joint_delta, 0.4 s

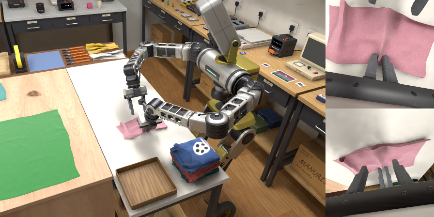R joints 80 46 -81 100 -77 68 -39, 455 -98 919, 1 52 -86, -100 1 0, 56. L joints 88 27 -98 93 -81 59 -28, 457 -1 876, 0 -41 -91, -100 1 -1, 13. Torso joints 367. Base. Camera 905 962 1767, -39 -71 -58, -89 45 5

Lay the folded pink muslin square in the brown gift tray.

R500499500498501501499500 L495504501500501496495494 B500500500
